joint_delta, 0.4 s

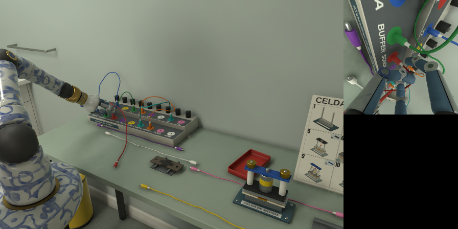R joints -66 55 -39 92 -39 29 108, 629 226 71, 68 -38 -62, 53 -32 78, 25, tips 0 22 117, 17 9 146, -17 10 146. Torso joints 537. Base. Camera -262 -752 626, 75 52 -41, 55 -83 -5

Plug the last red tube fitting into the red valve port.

R492492498507500504500499t500499503i499500500m500500499 B500500500
